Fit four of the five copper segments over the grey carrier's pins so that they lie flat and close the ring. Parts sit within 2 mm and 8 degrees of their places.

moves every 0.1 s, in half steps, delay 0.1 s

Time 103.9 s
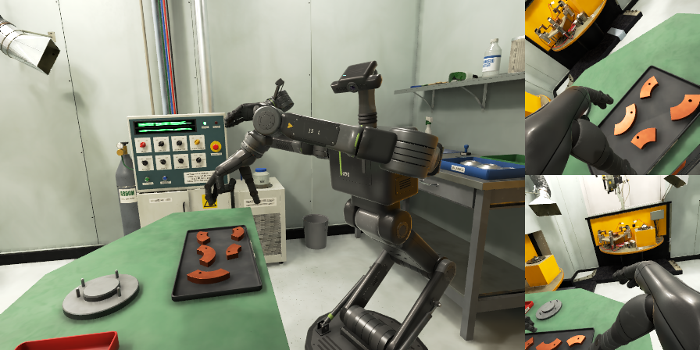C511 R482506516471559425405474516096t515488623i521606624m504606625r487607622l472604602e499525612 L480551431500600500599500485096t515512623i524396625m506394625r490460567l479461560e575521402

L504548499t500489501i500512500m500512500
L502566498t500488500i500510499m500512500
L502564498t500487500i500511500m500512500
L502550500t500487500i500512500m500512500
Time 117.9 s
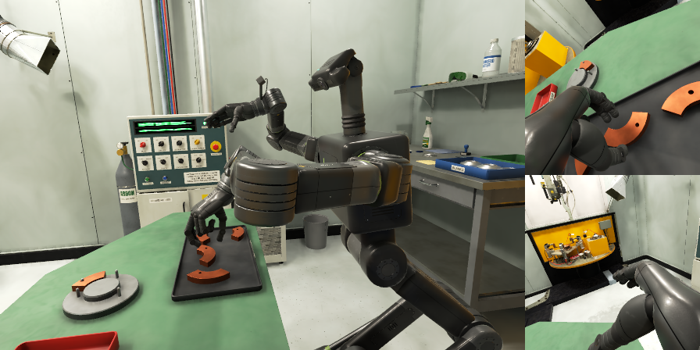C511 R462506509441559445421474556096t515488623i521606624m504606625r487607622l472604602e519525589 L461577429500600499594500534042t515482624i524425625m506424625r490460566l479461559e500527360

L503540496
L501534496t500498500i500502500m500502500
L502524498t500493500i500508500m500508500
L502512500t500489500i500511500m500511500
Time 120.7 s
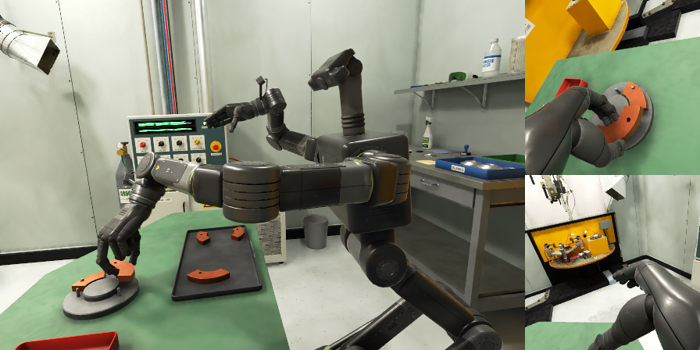C511 R462506509441559445421474556096t515488623i521606624m504606625r487607622l472604602e519525589 L419577400501600500560499580026t515474624i523433625m506433625r490457556l478458551e495529368

hold
hold
L502498498498500498500
L500498498
L500500500498502498500
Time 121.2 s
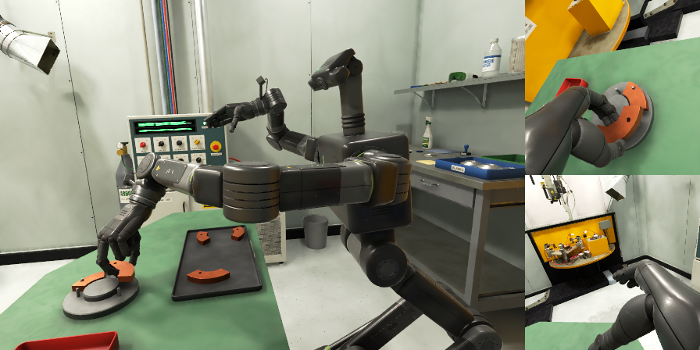C511 R462506509441559445421474556096t515488623i521606624m504606625r487607622l472604602e519525589 L419577399500600500559500581026t515474624i523433625m506433625r490457556l478458551e495529368

L502500500498502498500
L504504499
L502506498
L502508498
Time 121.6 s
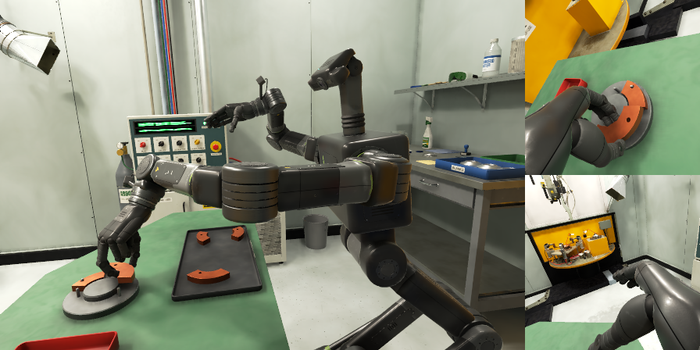C511 R462506509441559445421474556096t515488623i521606624m504606625r487607622l472604602e519525589 L419579399502600499560500580026t515474624i523433625m506433625r490457556l478458551e494529369

L502506500
hold
hold
hold
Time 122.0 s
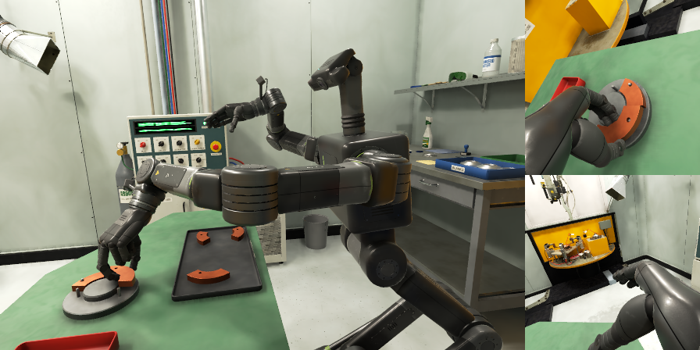C511 R462506509441559445421474556096t515488623i521606624m504606625r487607622l472604602e519525589 L419580399502600499560500580026t515474624i523433625m506433625r490457556l478458551e494530369

L502496498t501489497i500505499m499506498
L502494498t500496499i500502499m500502499
Lt500501500i500499500m500499500
Lt500501500i500499500m500499500
Lt500502500i500498500m500497500
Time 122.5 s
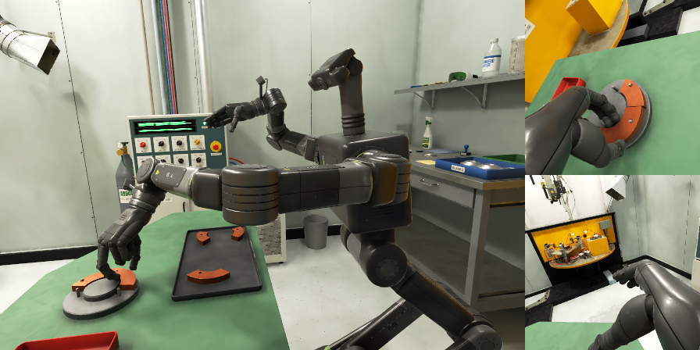C511 R462506509441559445421474556096t515488623i521606624m504606625r487607622l472604602e519525589 L419580399502600499560500580026t515474624i523432625m506432625r490457556l478458551e494530369

Lt500507500i500493500m500492500r500501502l500501504
Lt500507501r500502506l500501503
Li500495501r500502504l501502506
Lr500502506l501501504
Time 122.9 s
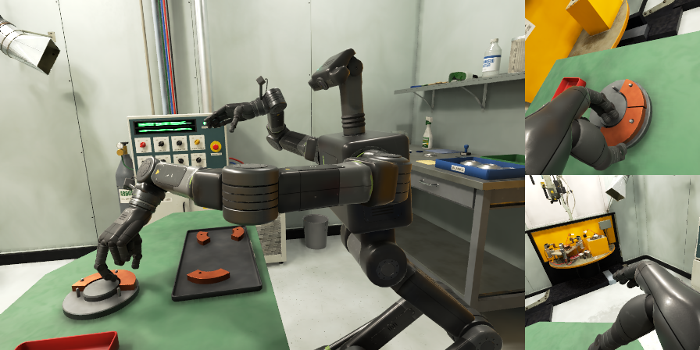C511 R462506509441559445421474556096t515488623i521606624m504606625r487607622l472604602e519525589 L419580399502600499560500580040t515481624i523426625m506425625r490459560l478460554e494530369

L502492498500498500500r500501505l500500503
L504480499500494500500l500500502
L516466500500486502500r500500502
L540462500500476502500r500500501e505478495
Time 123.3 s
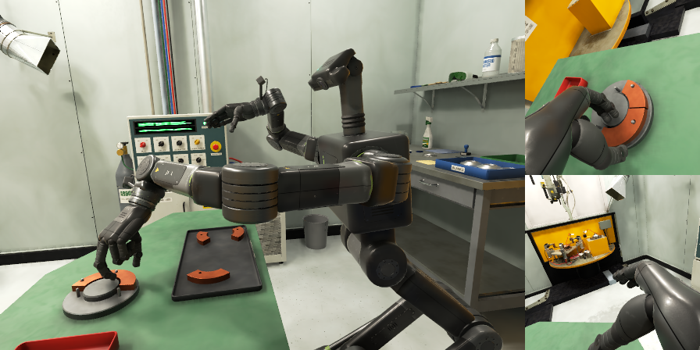C511 R462506509441559445421474556096t515488623i521606624m504606625r487607622l472604602e519525589 L419578399502600499558500582042t515482625i523425626m506424625r490460565l478460558e494530370

L567466500500470502500r500500501l501500501e511480483
L591476500500466500500e520468473
L607488500502464500500e525454471
L615494499500464500500e528438474
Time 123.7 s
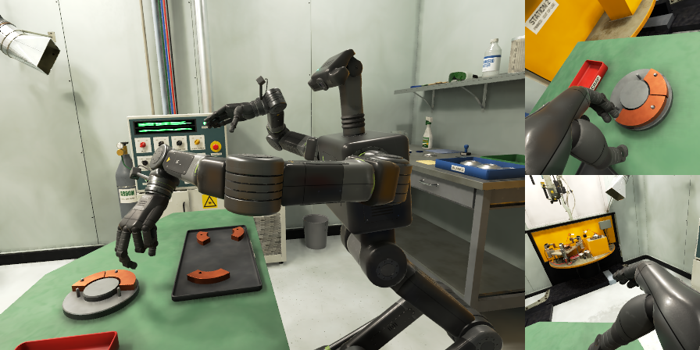C511 R462506509441559445421474556096t515488623i521606624m504606625r487607622l472604602e519525589 L432572400501600499541501591042t515482625i523425626m506424625r490460566l479461559e496525367

L615502499500466500500e527438480
L613508501500466500500e528442486
L605514500502464498500e523444495
L591520500502464498500e518450503
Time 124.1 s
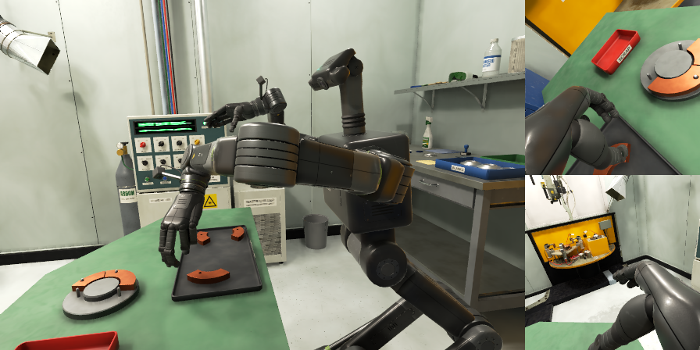C511 R462506509441559445421474556096t515488623i521606624m504606625r487607622l472604602e519525589 L453573400499600499519501598042t515482625i523425626m506424625r490460566l479461559e502514362

L569520500500466498500e511458510
L544514501500472498500e504470513
L522508499500480498500e501484508
hold
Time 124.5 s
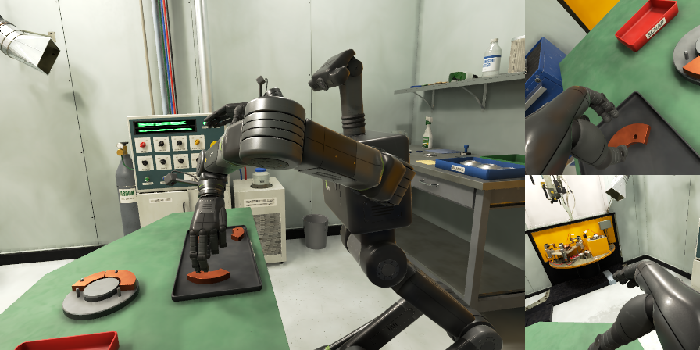C511 R462506509441559445421474556096t515488623i521606624m504606625r487607622l472604602e519525589 L465577400500600500499500600042t515482625i523425626m506424625r490460566l479461559e504506363

L504500499
L502498498500500500500
hold
L502500498
L504514499
L506530499
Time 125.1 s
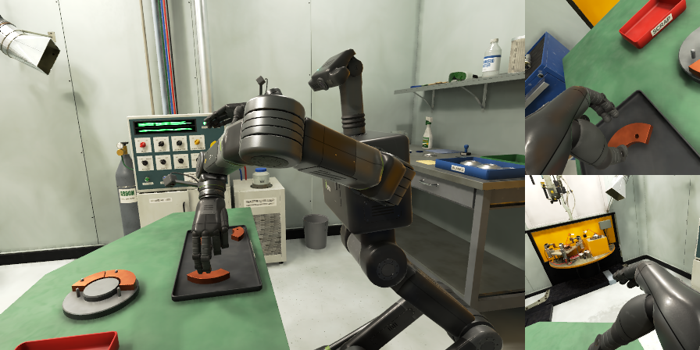C511 R462506509441559445421474556096t515488623i521606624m504606625r487607622l472604602e519525589 L465577400500600500496500600042t515482625i523425626m506424625r490460566l479461559e504505364

L506538499
L504534499t500497500i501503500m500502500
L504524499t500491500i501509500m500508500
L502512498t500487500i500513500m500512500
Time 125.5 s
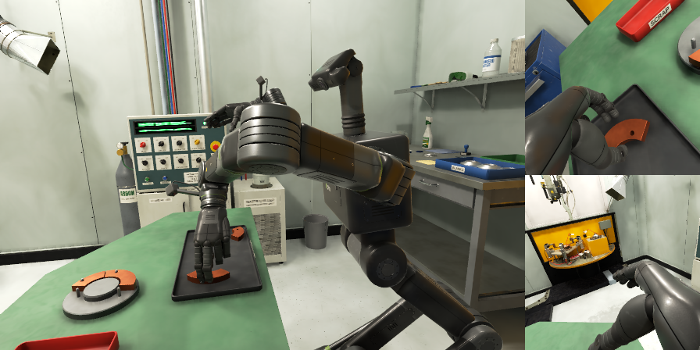C511 R462506509441559445421474556096t515488623i521606624m504606625r487607622l472604602e519525589 L466584400500600500496500600041t515482625i523425626m506425625r490460566l479461559e503509364

Lt500488500i500509500m500512500
Lt500500499i500507500m500505500
Lt501495498i499504499m500501499
Lt501488497i499507498m500504498r500500498l500500498
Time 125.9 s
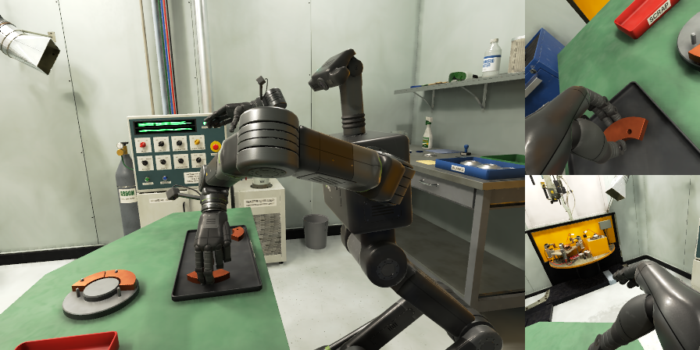C511 R462506509441559445421474556096t515488623i521606624m504606625r487607622l472604602e519525589 L466585400500600500496500600025t514475625i524434627m506434626r490460566l479461559e502509364

L502500500t502480495i498508497m500506497r500500497
Lt502479494i499509497m499507497l500500497
Li499510497m499508497r500500497
L502488498502502500500r500500497l501500498
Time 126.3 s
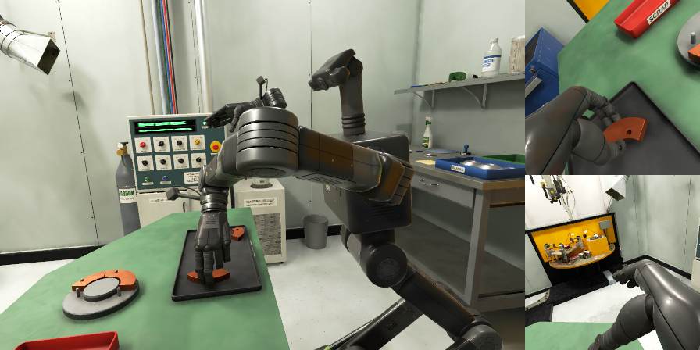C511 R462506509441559445421474556096t515488623i521606624m504606625r487607622l472604602e519525589 L466585400500600500496500600024t514474624i524435626m506435625r490460564l479460557e502510364

L500468498502506500500i498511497r500500497l501499498
L489448494500512500500r500500497l501499498
L468438487500520500500
L440444479500526500500t503481495r500499497l500500498e515476494
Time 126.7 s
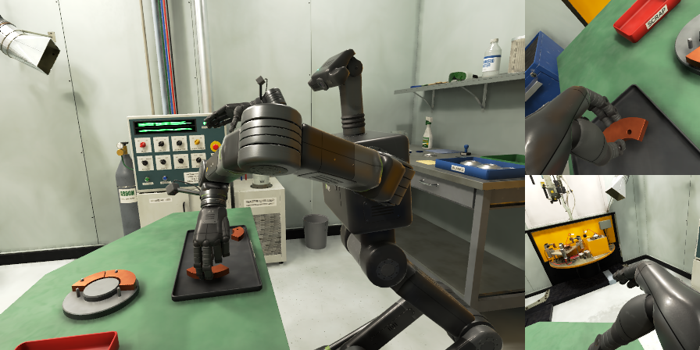C511 R462506509441559445421474556096t515488623i521606624m504606625r487607622l472604602e519525589 L465581400500600501500499600024t514473624i524435626m506435625r490460560l479460555e504508363

L415462471500530502500e506486501
L403480469500530502500l500500498e495502505
L398492466500530502500e489512508
L398496466500530502500r499499499l500499499e486514510
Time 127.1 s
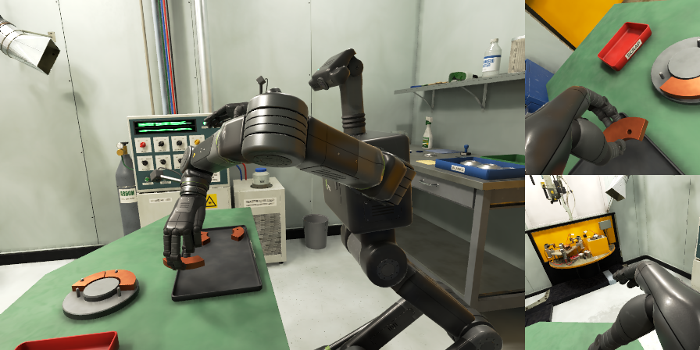C511 R462506509441559445421474556096t515488623i521606624m504606625r487607622l472604602e519525589 L451574395500600500518500598024t515474624i524435626m506435625r490459558l479460553e505505363

L396496464500530502500e483512516
L398496466500530502500
L398496466500530502500t502481495r500499499l500499499
L398500466500530502500
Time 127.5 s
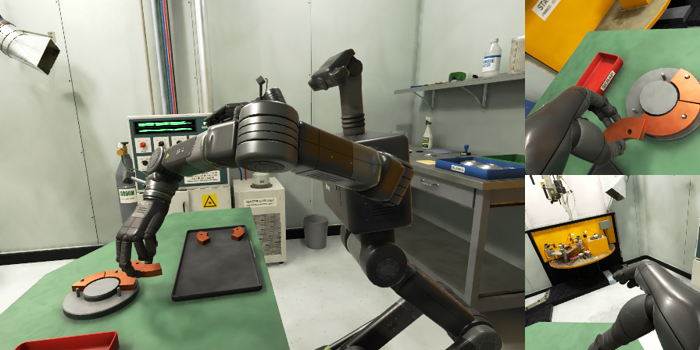C511 R462506509441559445421474556096t515488623i521606624m504606625r487607622l472604602e519525589 L431573389501600500537499593024t515474624i524435626m506435625r490458557l478459552e502508365

L398504468500530502500
L405510470502530502500e471532532
L419512474502530502500
L440510481499528504500
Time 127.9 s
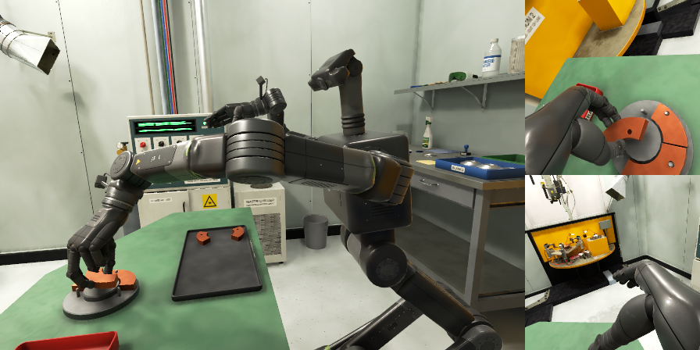C511 R462506509441559445421474556096t515488623i521606624m504606625r487607622l472604602e519525589 L411575383502600500554499584024t515474625i524435626m506435625r490458556l478458551e496514370

L465508489499522504500
L484504496499516504500
hold
hold
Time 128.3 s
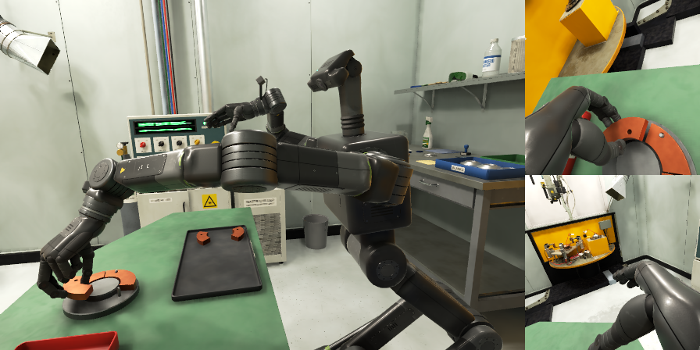C511 R462506509441559445421474556096t515488623i521606624m504606625r487607622l472604602e518525589 L403577380500600500566500575024t515474625i524435626m506435625r490458556l478458551e494518372

hold
hold
hold
L504498501502502502500
hold
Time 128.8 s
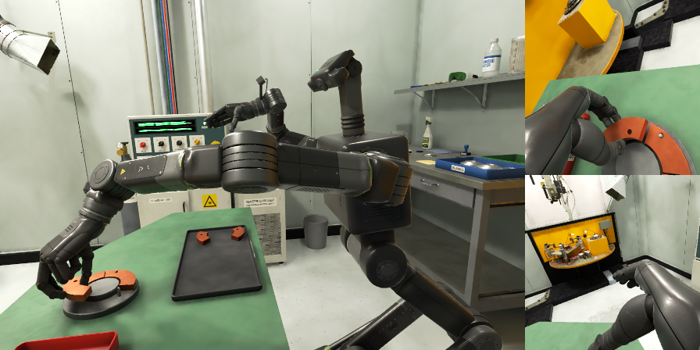C511 R462506509441559445421474556096t515488623i521606624m504606625r487607622l472604602e519525589 L402577380500600500567500574024t515474625i524435626m506435625r490458556l478458551e495518372

L502500500
L502502498
L502508500
L502508498
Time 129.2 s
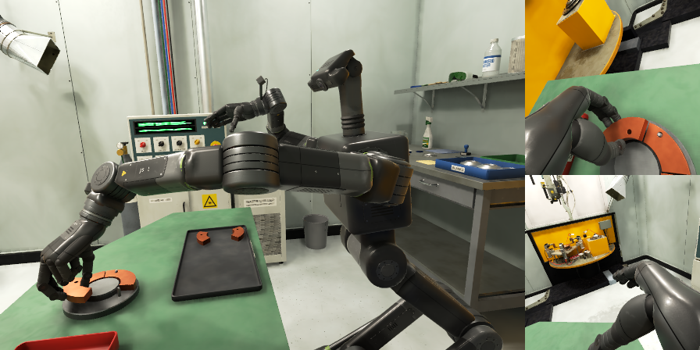C511 R462506509441559445421474556096t515488623i521606624m504606625r487607622l472604602e519525589 L403578380499600501568500573024t514474625i524435626m506435625r490458556l478458551e495518371

L502510500
hold
hold
L502502502
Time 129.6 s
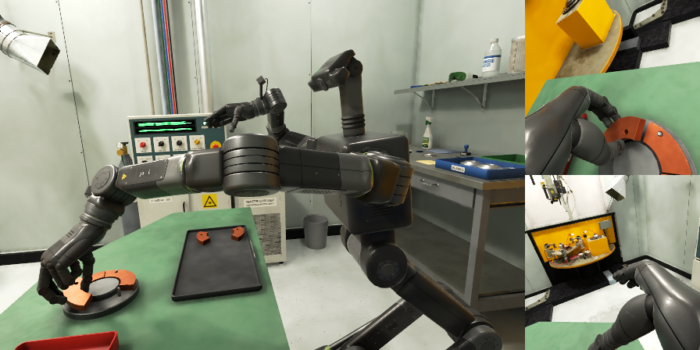C511 R462506509441559445421474556096t515488623i521606624m504606625r487607622l472604602e518525589 L403580379499600501568500573024t513473624i524435626m506434626r490458556l478458551e495519371

hold
hold
L504490503
L504482503
